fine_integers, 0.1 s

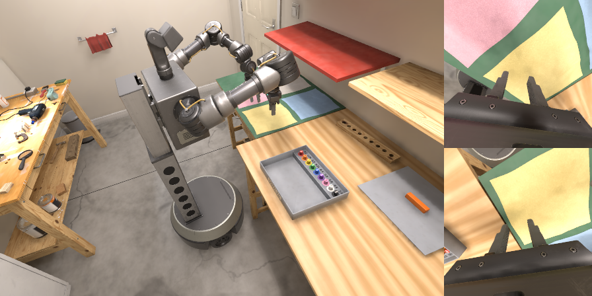R 522 -117 109, 0 0 -100, 35 94 0, 40. L 525 70 79, 4 -20 -98, 48 -85 20, 40. Base. Camera -57 -968 860, 20 69 -70, 89 -42 -16
52190,-11661,10897,5507,30909,21,3958,52510,7029,7857,28379,7355,-123,4033,0,0,0

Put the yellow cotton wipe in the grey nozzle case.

52427,-11716,10046,7879,30390,20,3958,52981,6713,7414,28203,8890,-91,4033,4,0,-2
